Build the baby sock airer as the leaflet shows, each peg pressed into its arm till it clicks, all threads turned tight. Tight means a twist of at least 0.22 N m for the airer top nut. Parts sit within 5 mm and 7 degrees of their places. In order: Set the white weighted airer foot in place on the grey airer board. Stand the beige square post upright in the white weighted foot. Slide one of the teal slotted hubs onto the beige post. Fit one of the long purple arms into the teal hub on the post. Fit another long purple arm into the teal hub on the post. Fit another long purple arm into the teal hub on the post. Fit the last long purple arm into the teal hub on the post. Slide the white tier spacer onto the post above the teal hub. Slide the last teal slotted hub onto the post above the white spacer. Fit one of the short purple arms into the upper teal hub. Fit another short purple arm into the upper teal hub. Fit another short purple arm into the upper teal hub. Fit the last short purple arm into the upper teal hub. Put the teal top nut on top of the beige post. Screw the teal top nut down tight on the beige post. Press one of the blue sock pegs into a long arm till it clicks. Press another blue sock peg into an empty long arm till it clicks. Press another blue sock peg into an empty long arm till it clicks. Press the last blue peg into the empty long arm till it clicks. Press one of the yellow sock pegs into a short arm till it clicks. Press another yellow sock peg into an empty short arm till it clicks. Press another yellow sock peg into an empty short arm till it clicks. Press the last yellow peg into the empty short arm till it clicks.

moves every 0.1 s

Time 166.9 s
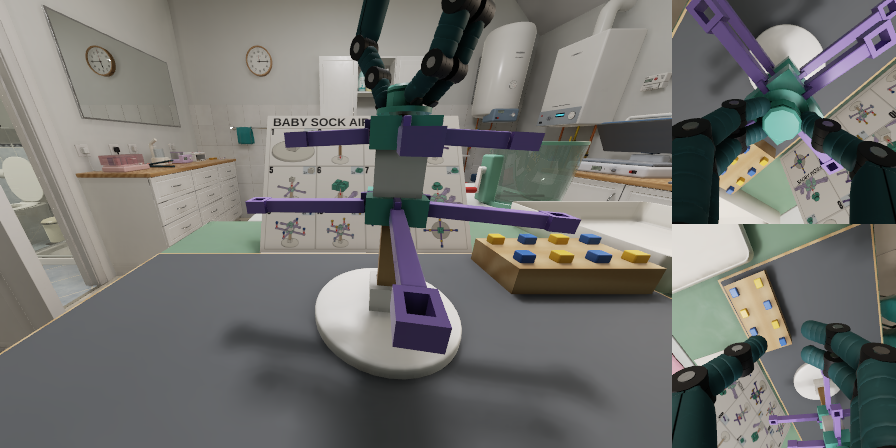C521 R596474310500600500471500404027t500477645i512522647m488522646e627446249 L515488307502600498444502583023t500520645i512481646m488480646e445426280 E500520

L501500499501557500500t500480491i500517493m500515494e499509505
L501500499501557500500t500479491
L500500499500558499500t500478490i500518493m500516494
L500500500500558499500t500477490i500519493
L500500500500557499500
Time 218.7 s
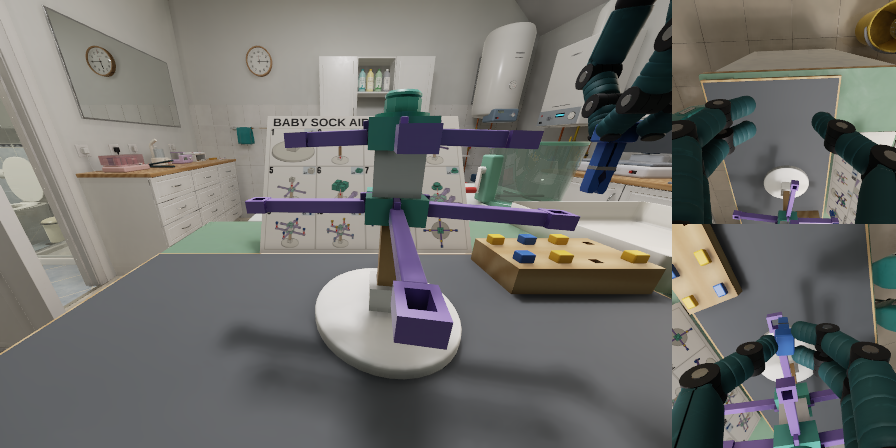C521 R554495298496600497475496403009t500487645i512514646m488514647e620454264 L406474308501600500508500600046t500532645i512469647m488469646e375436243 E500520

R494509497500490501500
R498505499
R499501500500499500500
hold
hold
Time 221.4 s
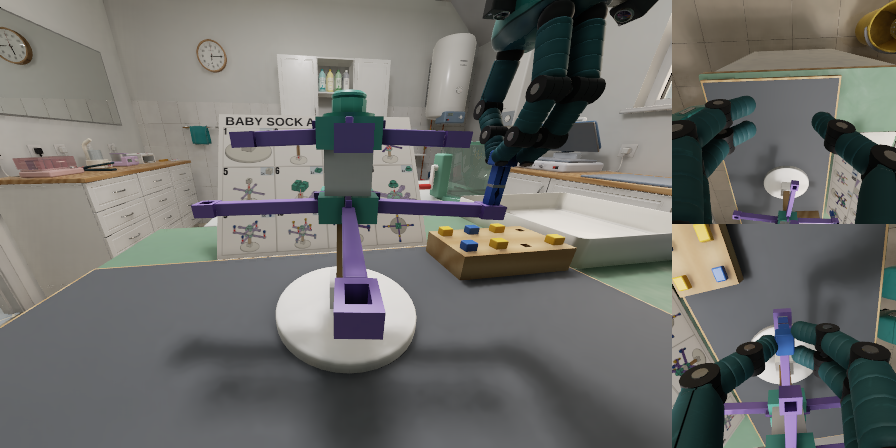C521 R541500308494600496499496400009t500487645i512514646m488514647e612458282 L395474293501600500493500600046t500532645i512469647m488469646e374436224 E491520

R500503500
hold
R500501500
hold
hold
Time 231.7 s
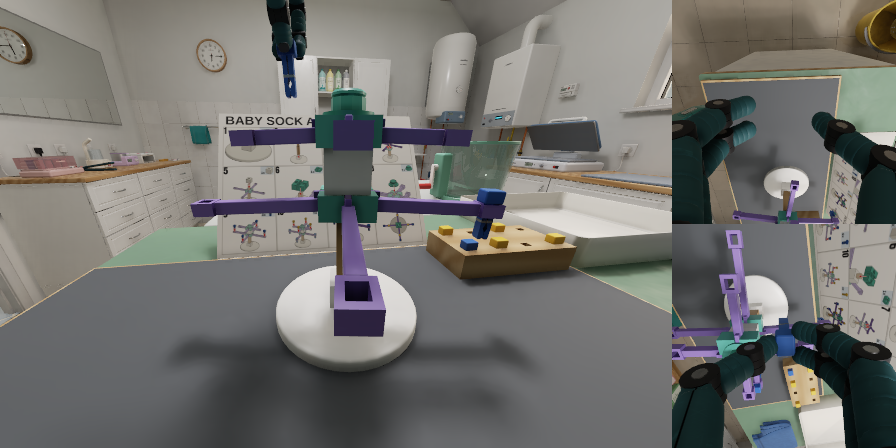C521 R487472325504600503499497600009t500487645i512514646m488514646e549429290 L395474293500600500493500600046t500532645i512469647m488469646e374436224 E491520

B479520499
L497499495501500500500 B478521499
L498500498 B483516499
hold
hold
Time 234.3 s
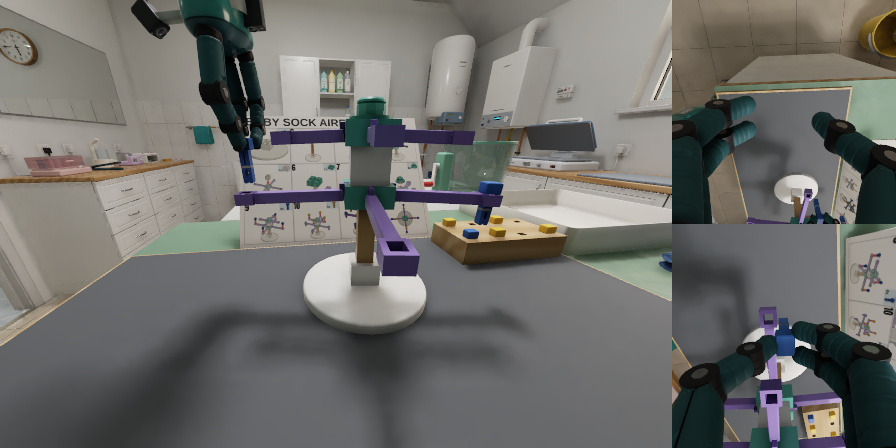C521 R472497323505600504499496600010t500487645i512514646m488514646e538441293 L395473293500600501493499600046t500532645i512469647m488469646e374436224 E491520

R500500496
R500501492501501501500
R500501490
R500501490
R500502494
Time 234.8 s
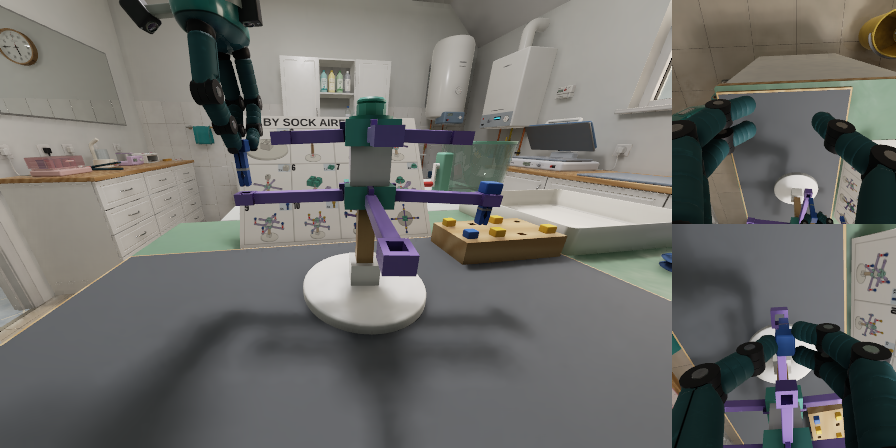C521 R472497319504600505500495600010t500487645i512514646m488514646e540440294 L395473293500600501493499600046t500532645i512469647m488469646e374436224 E491520

R500503498
R500504500
R500504500
R500504500
R500503500
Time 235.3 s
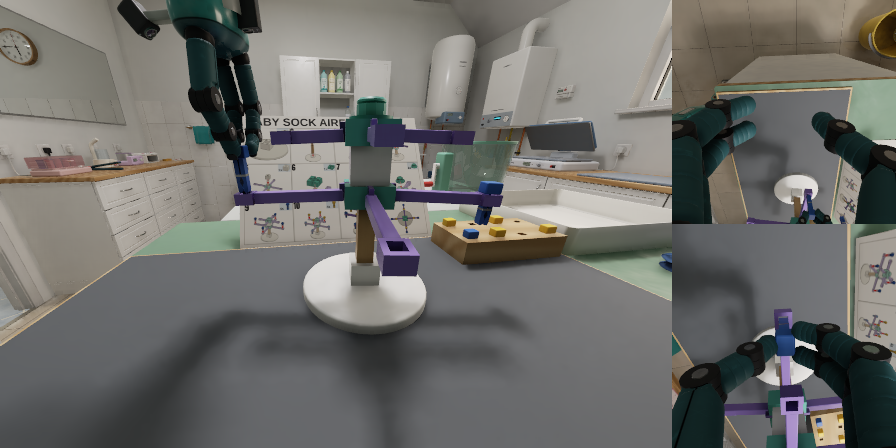C521 R472499319504600504500496600010t500487645i512514646m488514646e540441294 L395473293500600501493499600046t500532645i512469647m488469646e374436224 E491520

R500504500
R500504500
hold
hold
hold
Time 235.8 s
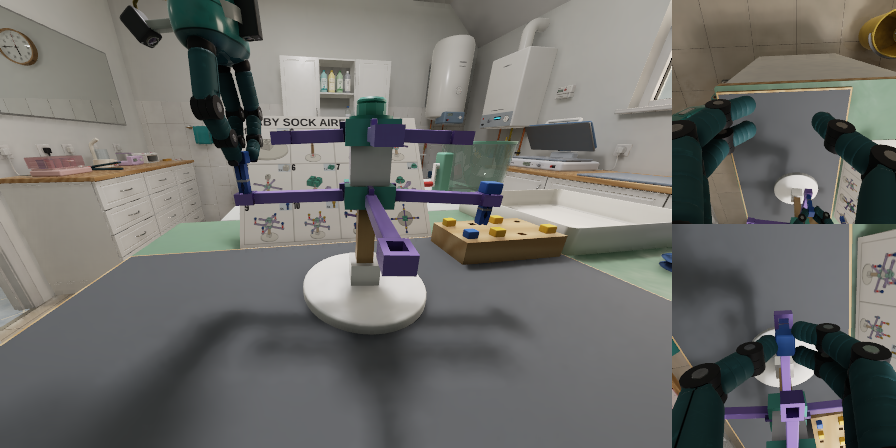C521 R472501319504600504500496600010t500487645i512514646m488514646e540442294 L395473293500600501493499600046t500532645i512469647m488469646e374436224 E491520

R500506500499500500500
R501513501498500500500
R501516500
R500515498
R500512497500499500500
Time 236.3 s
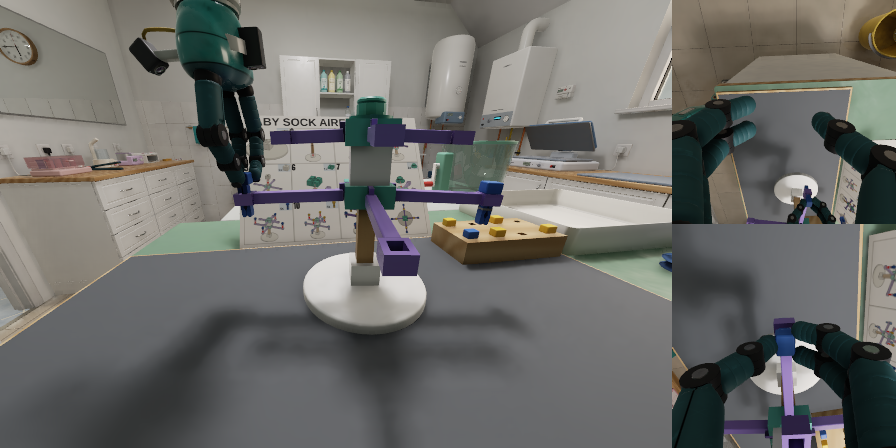C521 R472507319504600503500497600010t500487645i512514646m488514646e541445295 L395473293500600501493499600046t500532645i512469647m488469646e374436224 E491520

R500509498
R498508499501499498500
R496508499500499496500
R496509499500500496500
R497511500500500496500e488503497
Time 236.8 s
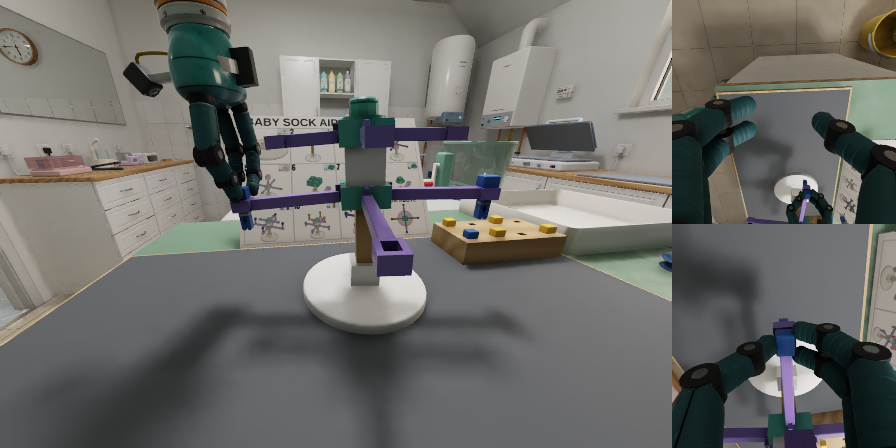C521 R471511318509600503498497600009t500487645i512514646m488514646e537448295 L395473293500600501493499600046t500532645i512469647m488469646e374436224 E491520

R498512500500500496500e489503497
R499512500e492505499
R500511500
hold
R501503500499500501500
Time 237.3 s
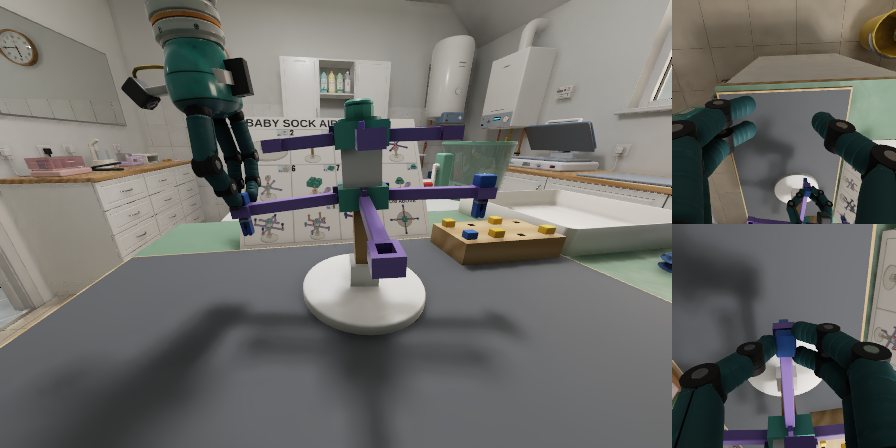C521 R470513318511599504498497600009t500487645i512514646m488514646e534448294 L395474293500600501493499600046t500532645i512469647m488469646e374436225 E491520

R502497500499500503500t500522488m500483493
R504493500500500505500
R506490500500500506500
R504490500500500504500
R502493500500500502500
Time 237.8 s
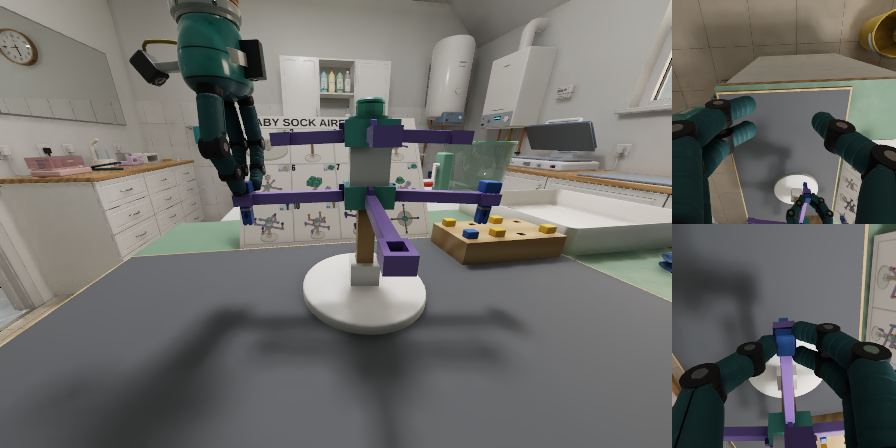C521 R472509318504600503499497600009t500487645i512514646m488514646e541446296 L395473293500600501493499600046t500532645i512469647m488469646e374436224 E491520

R500496500
hold
hold
hold
R500502500t500512495i500491497m500491497
R500504500t500500499i500499500m500499500
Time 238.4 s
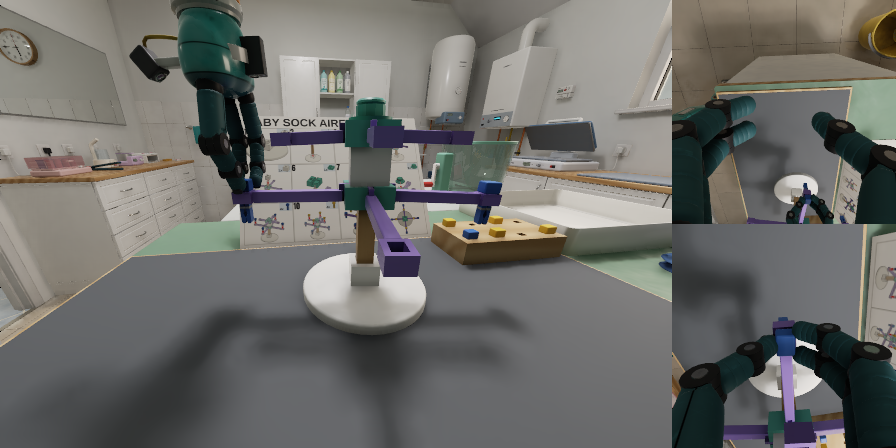C521 R472509318503600503499497600010t500487645i512515646m488515646e541446296 L395473293500600501493499600046t500532645i512469647m488469646e374436224 E491520

R500504500t500498500i500501500m500501500
Rt500498500i500503500m500503500
Rt500497500i500504500m500504500
R500498500t500494500i500506500m500506500
R500487500t500494500i500504500
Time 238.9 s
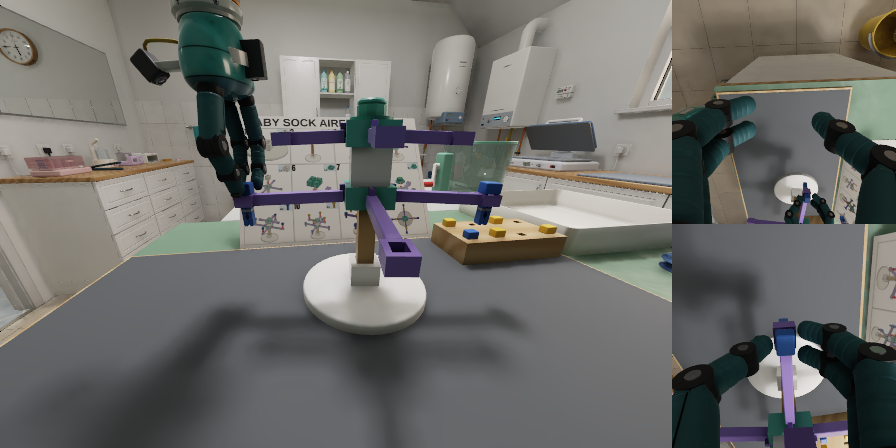C521 R472509318504600503498497600022t500481645i512520646m488520647e541446296 L395474293500600501493499600046t500532645i512469647m488469646e374436224 E491520

R501474501t500495500m500503500
R506461504
R513455508500499500500i500501500e507477494
R526463516
R539476523499498500500
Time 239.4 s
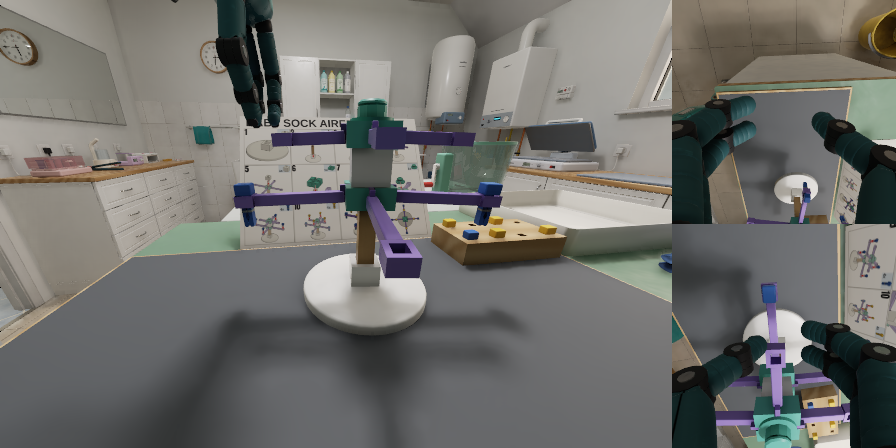C521 R480489323503600503497497600027t500477645i512522646m488522647e546437294 L395474293500600501493499600046t500532645i512469647m488469646e374436224 E491520

R546486528499498500500
R547488530499498500500
R547490529500498500500e531498501
R547490528500498500500e529498499
R548490528500498500500e525499499
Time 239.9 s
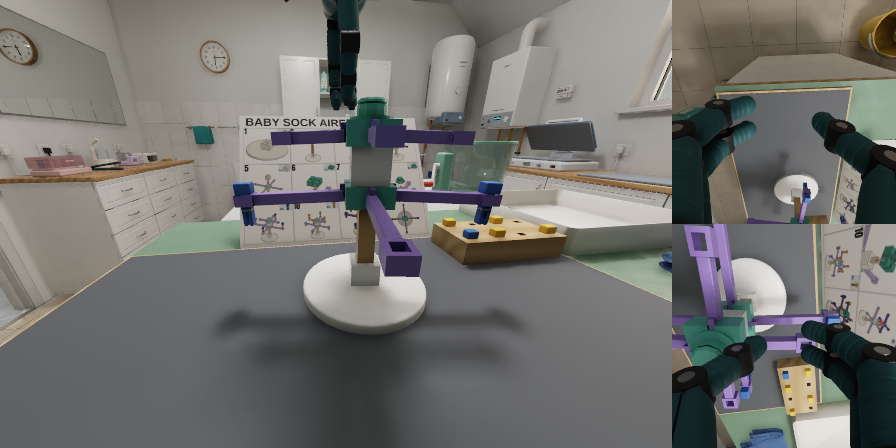C521 R506483339502600502493498600027t500477645i512522646m488522647e563436295 L395473293500600501493499600046t500532645i512469647m488469646e374436224 E491520

R548491528499498500500e523501498
R549501524499498500500e525505499
R549510517499498500500e531508498
R545522507500498500500e538510496
R541535497500498500500e542515495
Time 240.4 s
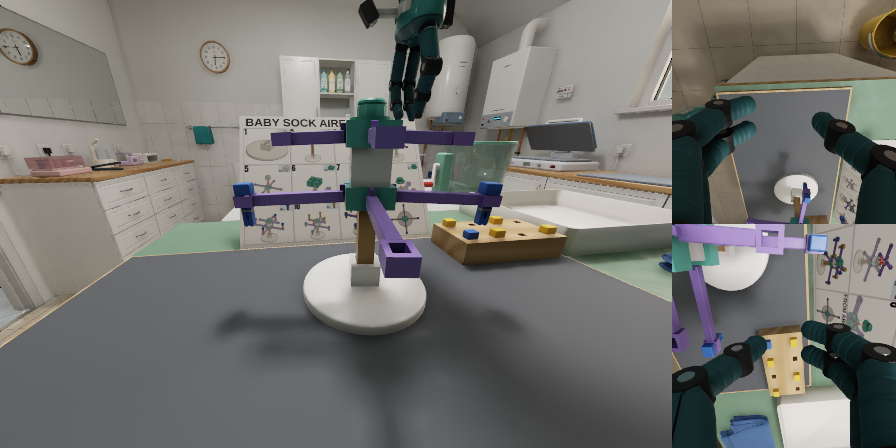C521 R532488348501600501489499599027t500477645i512522646m488522647e579439294 L395474293500600501493499600046t500532645i512469647m488469646e374436224 E491520

R538540492500498501500e542516492
R536540491500498501500
R536542490499498500500
R535543490499498500500
R532538492499498501500
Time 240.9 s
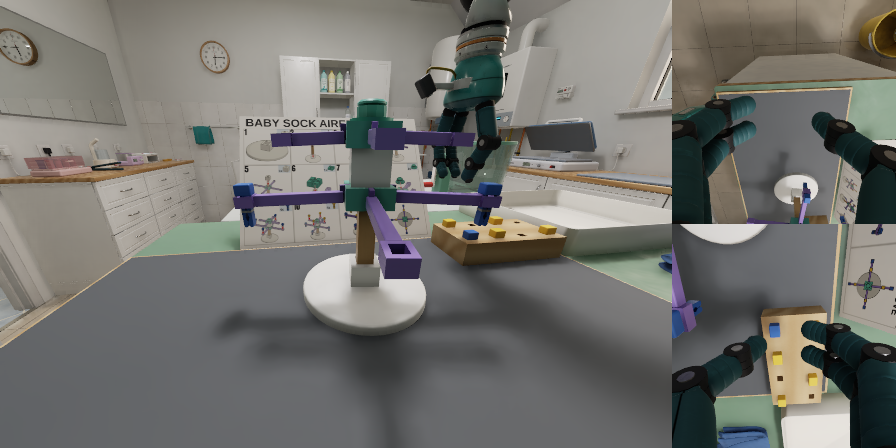C521 R549509343501600501486499599027t500477645i512522646m488522647e600449289 L395474293500600501493499600046t500532645i512469647m488469646e374436224 E491520

R528534493
R518528495500499500500
R509522497e507505497
R503512499
hold
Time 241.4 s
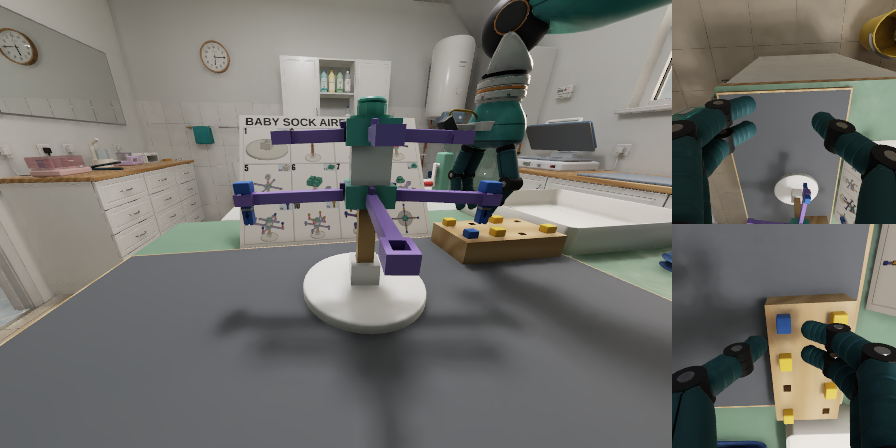C521 R558522341500600500485500599027t500477645i512522646m488522647e607453286 L395473293500600501493499600046t500532645i512469647m488469646e374436224 E491520

hold
hold
R501514500499500501500
R501525500
R500527500
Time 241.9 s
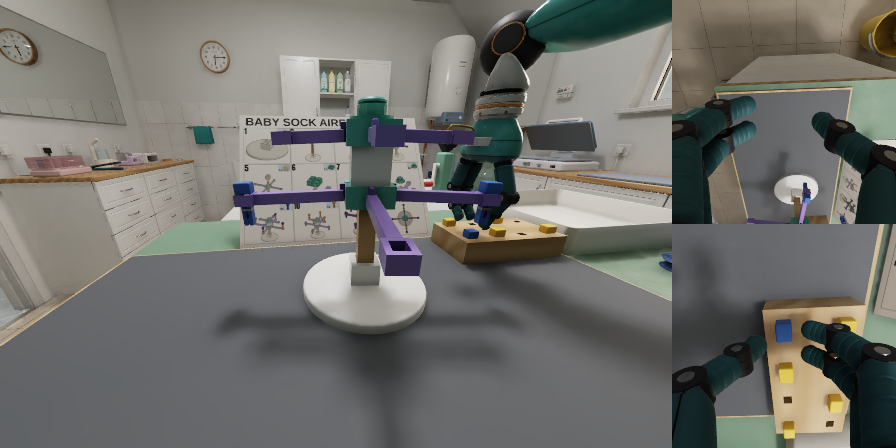C521 R559529341500600500485500599027t500477645i512522646m488522647e607456286 L395473293500600501493499600046t500532645i512469647m488469646e374436224 E491520

R499520500
R500512499
hold
hold
hold
R500500501t500504500i500496500m500495500
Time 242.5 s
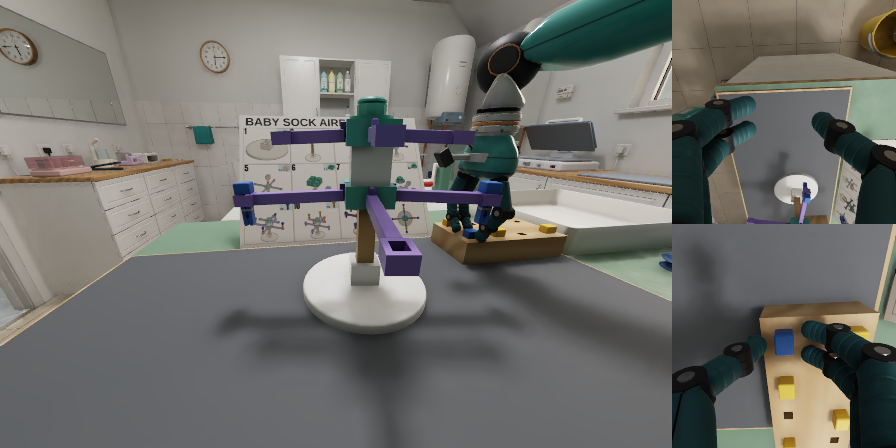C521 R558533341499600500485500599027t500477645i512522646m488522647e607458287 L395473293500600501493499600046t500532645i512469647m488469646e374436224 E491520

hold
Ri500496500m500495500
R501501500t500504500i500496500m500495500
Ri500496500m500495500
Rt500504500i500496500m500495500
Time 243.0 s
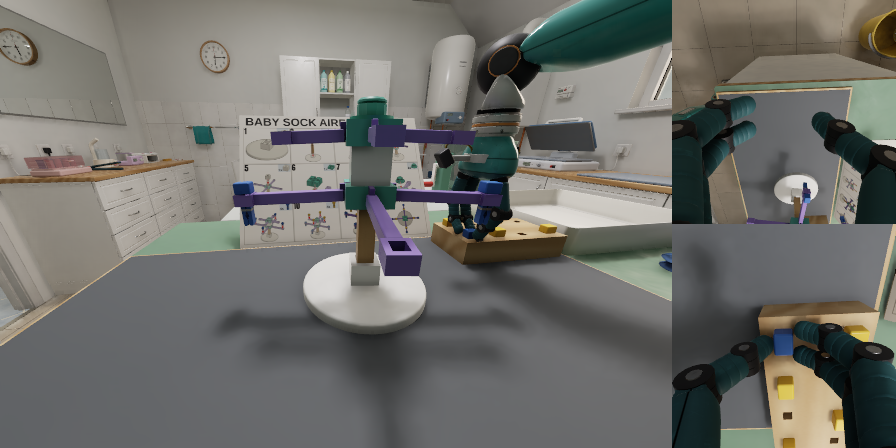C521 R559533341499600500485500599014t500483645i512516646m488514647e607458287 L395473293500600501493499600046t500532645i512469647m488469646e374436224 E491520

Rt500504500i500496500m500495500
R500498500t500499500i500495500m500500499
R500493500t500504498i500497499m500496498
R500486500t500513494i500491496m500489495
R500476500t500522489i500486493m500483493
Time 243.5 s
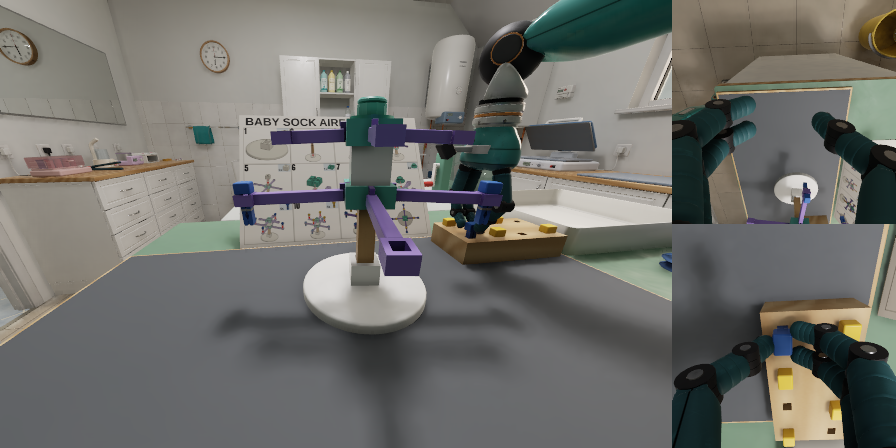C521 R559529341499600500485500599011t500485645i512513646m488512646e607457286 L395473293500600501493499600046t500532645i512469647m488469646e374436224 E491520

R500468500t500523488i500484492m500482492
R499459500t500522489i500484493m500482492e499481496
R500454498500499500500e499478495
R498453487500494500500
R496457474500487500500
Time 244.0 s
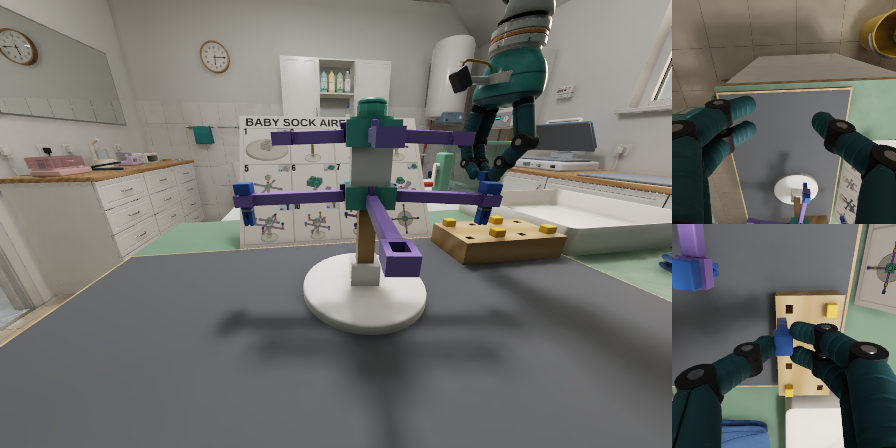C521 R558506337499600500478500598009t500486644i512513646m488512646e608448283 L395474293500600501493499600046t500532645i512469647m488469646e374436224 E491520

R494463462501480500500
R492470453501476501500
R490475450500474501500
R487477451500473500500e512487482
R477483455501473500500
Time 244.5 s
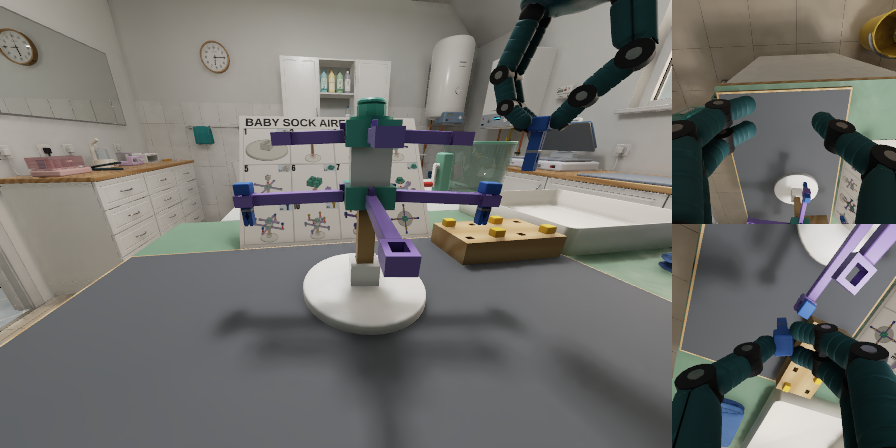C521 R552491312498600503437497577009t500486644i512513646m488512646e616441273 L395473293500600501493499600046t500532645i512469647m488469646e374436224 E491520

R466488459501473500500
R457495465500473500500
R452498470500474500500
R450500472501475500500
R450500472501475501500e462492523
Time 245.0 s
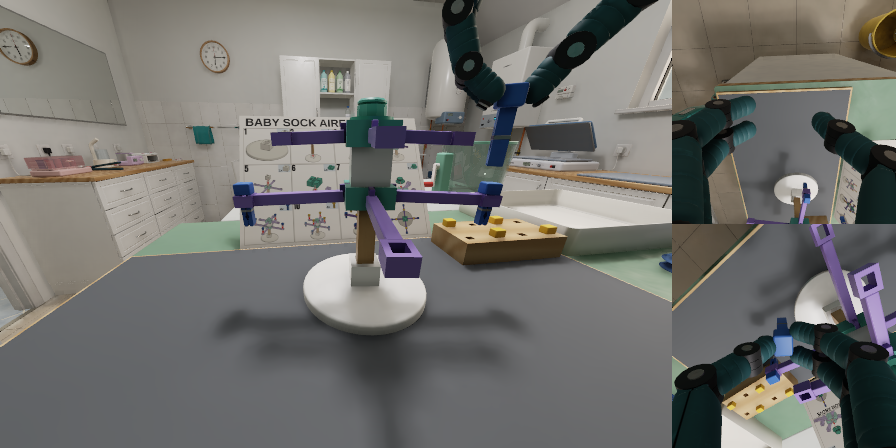C521 R528489294497600504408496538009t500486644i512513646m488512646e605437281 L395474293500600501493499600046t500532645i512469647m488469646e374436224 E491520

R451500471501475501500e459491521
R452501472501476500500e456492520
R458507476501479500500
R467513482501484500500
R482518489501491501500
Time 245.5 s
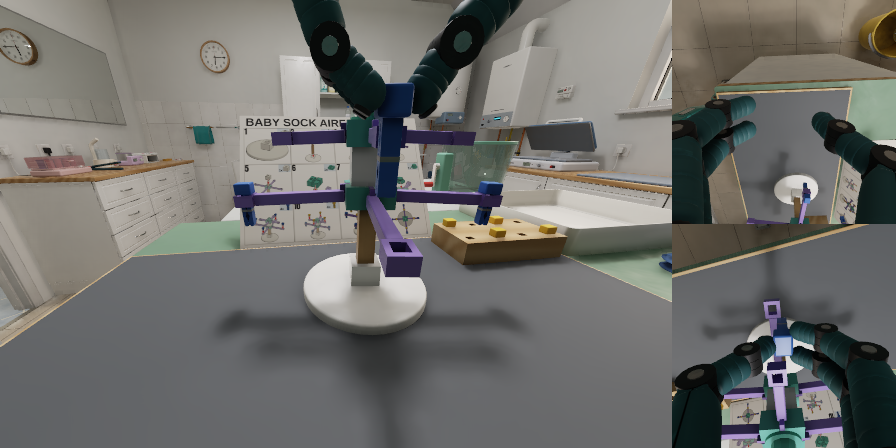C521 R506493282496600505400496501009t500486644i512513646m488512646e583434291 L395474293500600501493499600046t500532645i512469647m488469646e374436224 E491520

R494519496
R500512500500499501500
hold
R500500500
hold
R501500500
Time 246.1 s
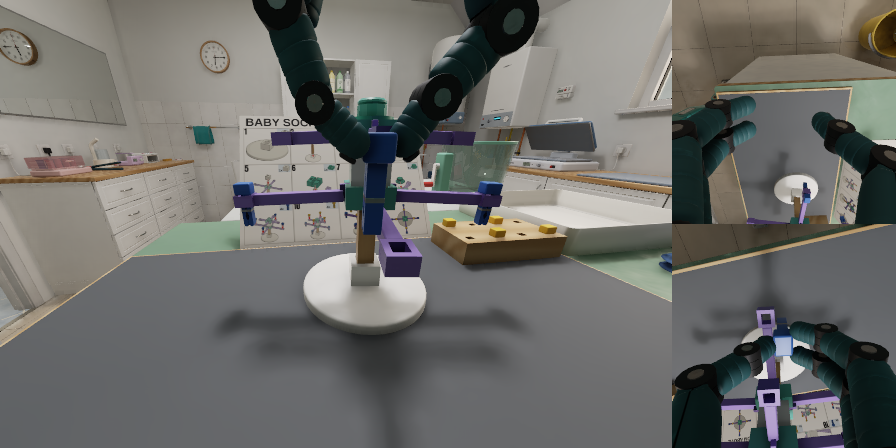C521 R506497281495600505400495499009t500486644i512513646m488512646e582437292 L395474293500600501493499600046t500532645i512469647m488469646e374436224 E491520

R504500500
R508501500499500500500
R510501500
R509501500499500499500
R505502500499500499500
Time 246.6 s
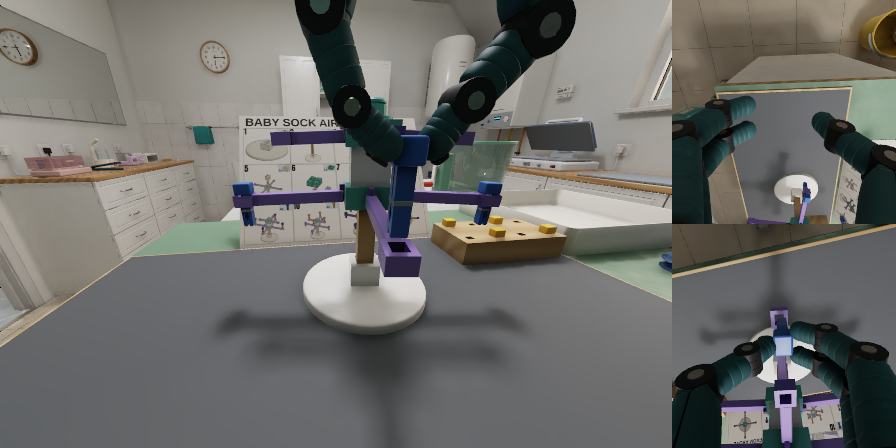C521 R510498281496600504400496499009t500486644i512513646m488512646e585437291 L395473293500600501493499600046t500532645i512469647m488469646e374436224 E491520

R502503500
R500504500
R500504500
R500504500
R500503500
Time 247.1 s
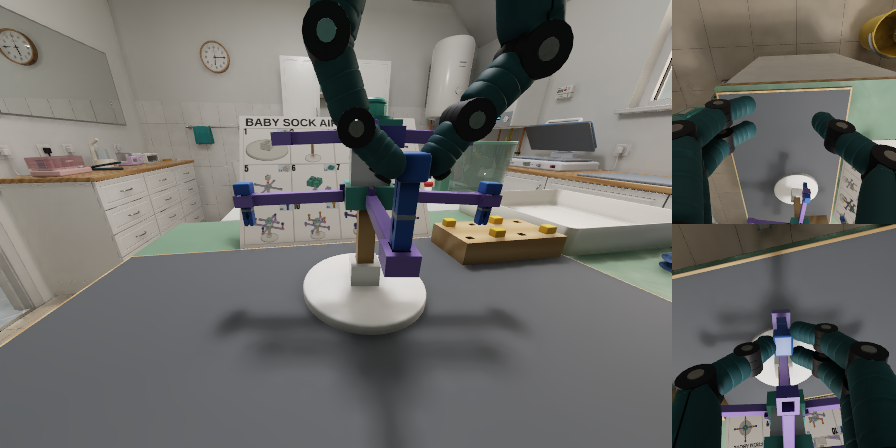C521 R510500281496600503400496499009t500486644i512513646m488512646e586439292 L395474293500600501493499600046t500532645i512469647m488469646e374436224 E491520

R500503500
R500503500
R500502500
hold
hold
hold
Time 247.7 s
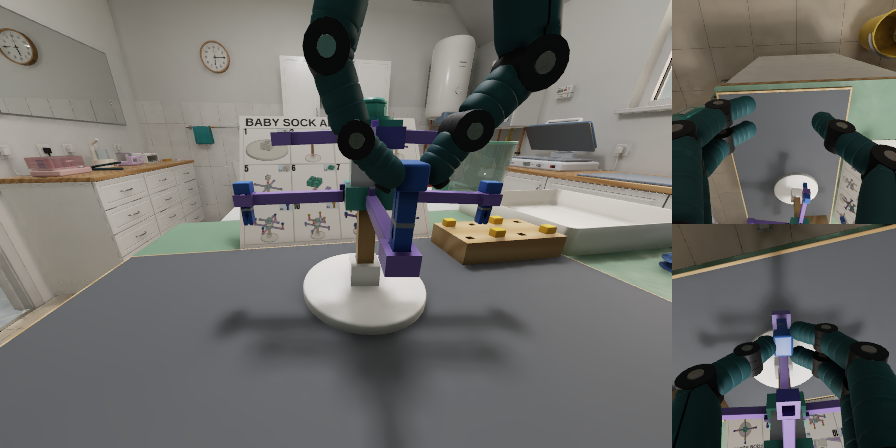C521 R510501281496600503400496499009t500486644i512513646m488512646e585439292 L395474293500600501493499600046t500532645i512469647m488469646e374436224 E491520

R500506501499499500500t500521490i500483492
R500513501498499500500
R501516501499499500500
R501515500e501506502
R501513500500499501500e501503500
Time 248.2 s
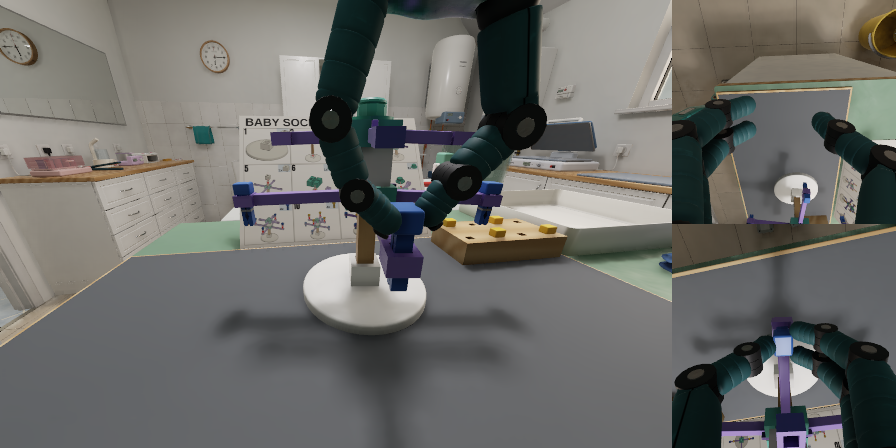C521 R510508282496600502400496498009t500486644i512513646m488512646e586443293 L395474293500600501493499600046t500532645i512469647m488469646e374436224 E491520

R501510499e501503500
R501508497502500500500e499502501
R500507495504500500500
R499508496505499500500
R500510497504500500500
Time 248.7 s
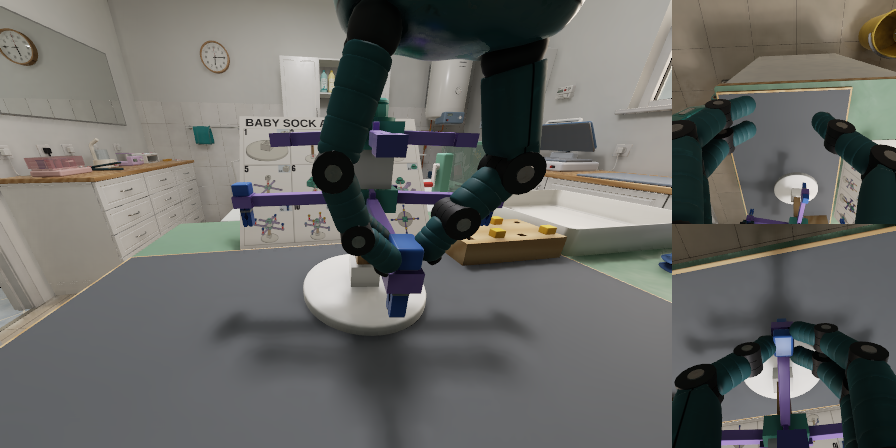C521 R510512280495600508400496497009t500486644i512513646m488512646e585444294 L395474293500600501493499600046t500532645i512469647m488469646e374436224 E491520

R500511497503500500500
R500512498502500500500
R501510499501500500500
R501507499
R501501500498500499500
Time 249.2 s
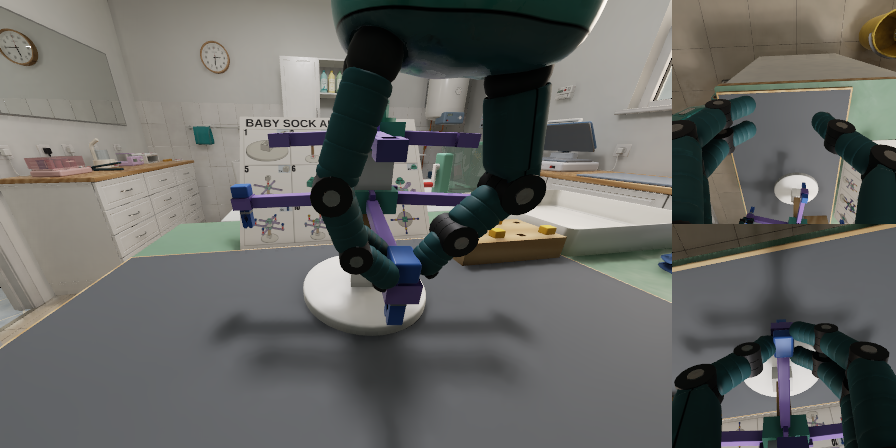C521 R510514280495599511400495497009t500486644i512513646m488512646e584444294 L395474293500600501493499600046t500532645i512469647m488469646e374436224 E491520

R501495502496500499500
R501492504494500500500
R501490505493500500500
R500490503
R500493501498500500500
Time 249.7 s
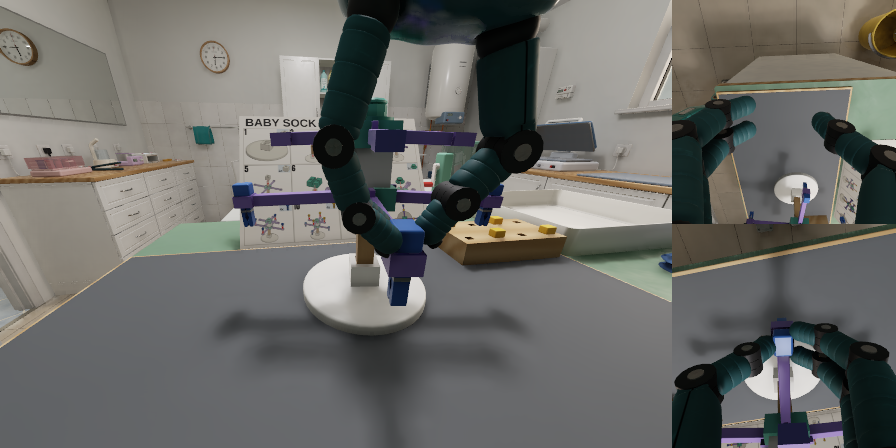C521 R510509281495600503400496497009t500486644i512513646m488512646e586444293 L395474293500600501493499600046t500532645i512469647m488469646e374436224 E491520

R500496501
hold
hold
hold
R500502500t500511496i500492497m500490497
R500504500t500499500i500499500m500499500
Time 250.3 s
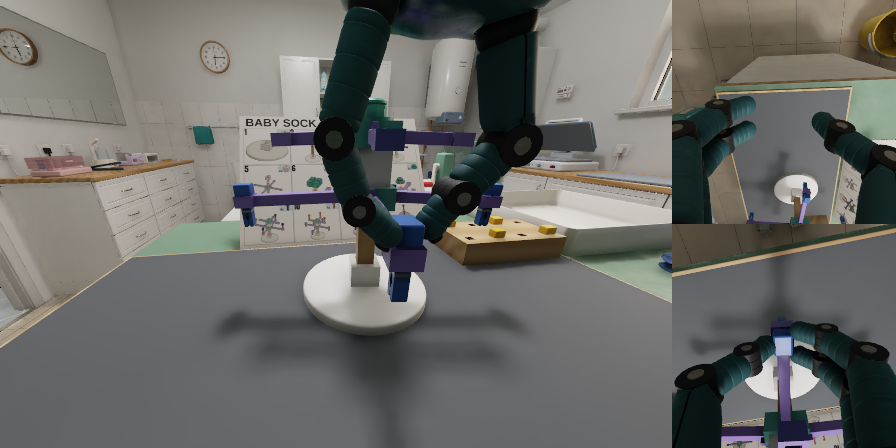C521 R510509282495600502400495497010t500485644i512513646m488513646e586443293 L395474293500600501493499600046t500532645i512469647m488469646e374436224 E491520

R500504499t500499500i500501500m500501500
Rt500498500i500502500m500503500
Rt500497500i500504500m500504500
R500498500t500495500i500506500m500508500
R500486500t500495500i500506500
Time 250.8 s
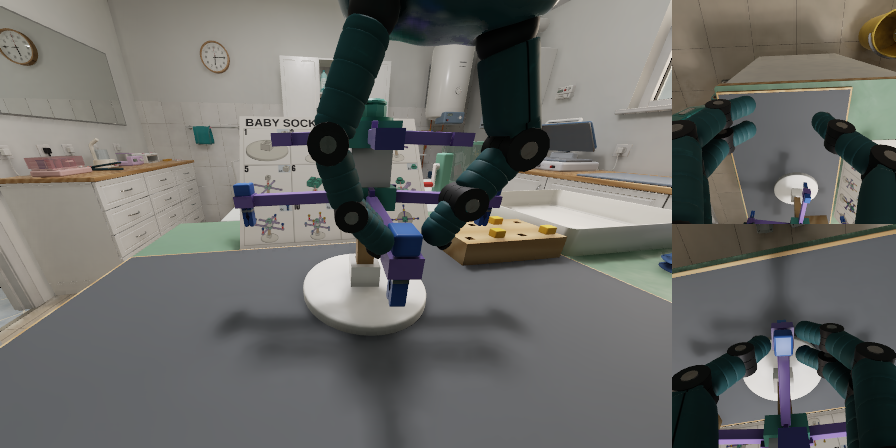C521 R510509281496600502400496497022t500480645i512518646m488519647e586444293 L395474293500600501493499600046t500532645i512469647m488469646e374436224 E491520

R501472501500501500500
R507461504500503500500t500499501
R516457507500506500500t500499501
R532469513499513500500e534486478
R546485518499518499500
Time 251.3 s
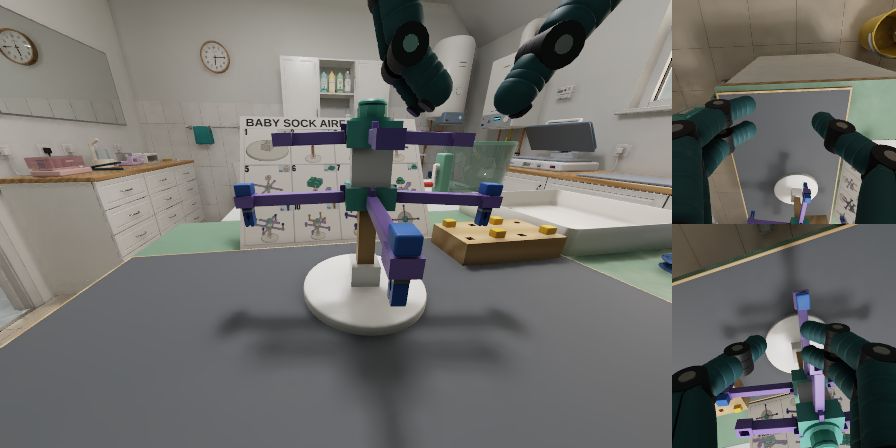C521 R521491286495600502401495512027t500477646i512521646m488522647e595436286 L395474293500600501493499600046t500532645i512469647m488469646e374436224 E491520

R553496521499521499500i500501500
R554500522499521499500
R552502524499521499500
R548505528499522499500
R541511535499522499500
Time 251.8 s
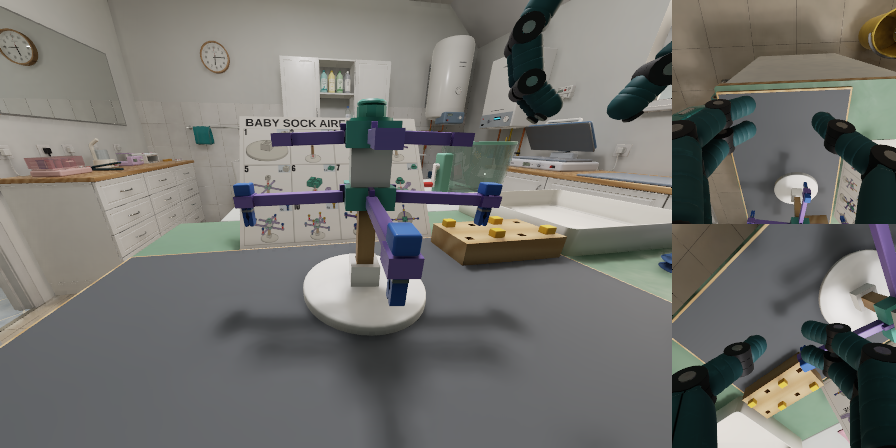C521 R548492299496600501413496550028t500477646i512522646m488522647e617440271 L395474293500600501493499600046t500532645i512469647m488469646e374436224 E491520

R534516542499521499500e509506493
R529520545499520499500e501507502
R526521547500520499500
R525522547500520499500
R525521547501520499500
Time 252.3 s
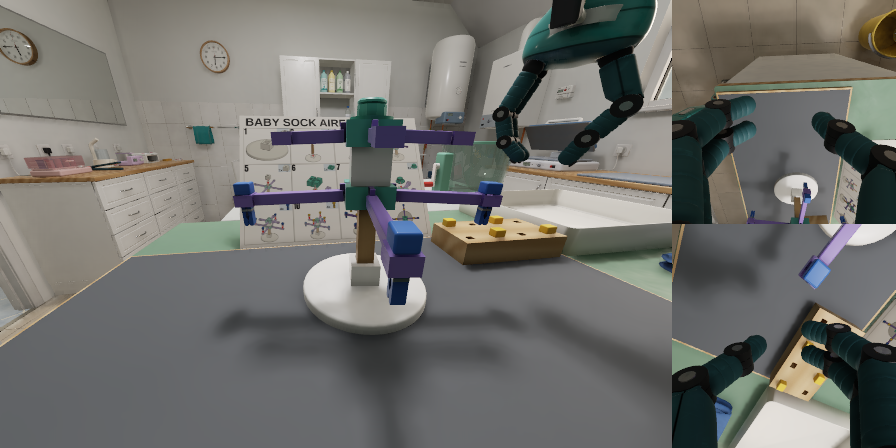C521 R564502324498600500438499579028t500477646i512522646m488522647e619445272 L395473293500600501493499600046t500532645i512469647m488469646e374436224 E491520

R524522547501520499500
R524522547500520499500
R524522547500520499500
R524522547501519499500e481511521
R522521543501518499500
